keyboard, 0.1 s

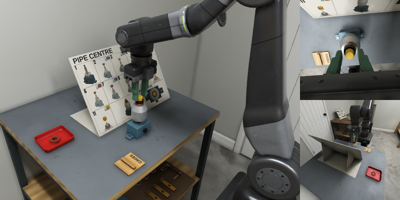R -12 433 756, 0 100 0, 67 0 75, 33. Base. Camera 598, 3 51 86, 100 -5 0

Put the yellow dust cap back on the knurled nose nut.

> d1 r11 s1
